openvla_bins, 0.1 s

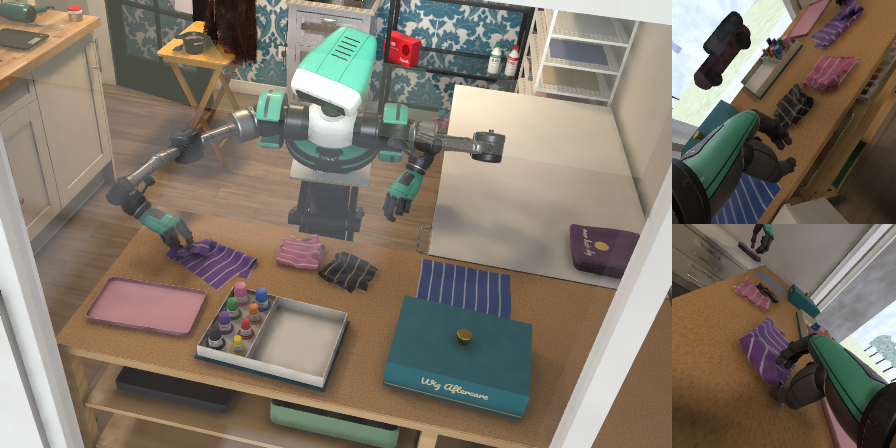R -436 63 1825, 25 83 49, 91 -3 -42, 35, tips 15 22 125, 25 71 127, 7 73 126, -10 41 61, -21 40 57. L 168 -29 1878, -7 80 59, 60 -44 67, 19, tips 15 -30 124, 23 -63 125, 6 -64 125, -10 -40 66, -21 -39 59. Base. Camera 1993, 7 -80 -59

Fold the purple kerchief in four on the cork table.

128 128 128 128 128 128 134 128 129 128 128 128 128 128 129 128 128 128 129 128 128 128 128 128 128 128 128 128 50 128 128 128 128 128 128 128 128 128 128 128 128 128 128 128 128 128 128
